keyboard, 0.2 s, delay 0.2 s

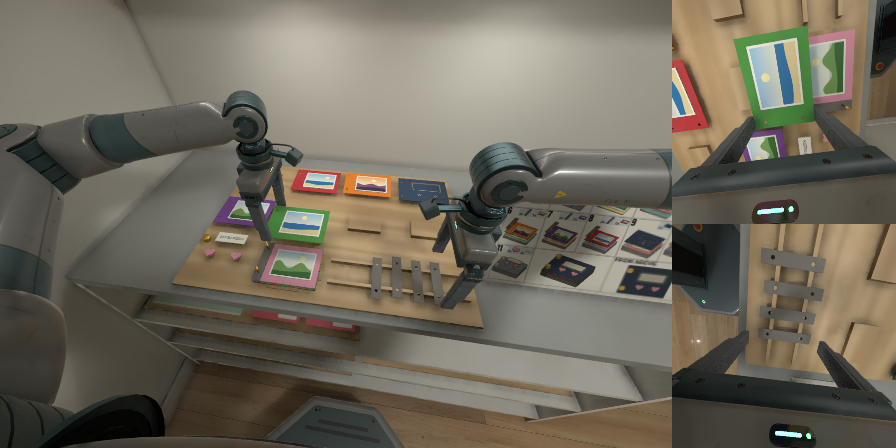R 231 466 286, 0 100 0, 15 0 99, 128. L -158 451 438, 0 100 2, -15 2 -99, 109. Base. Head 9 47. Camera 529, 0 73 68, 100 0 0

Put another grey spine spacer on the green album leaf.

L> s17 x9
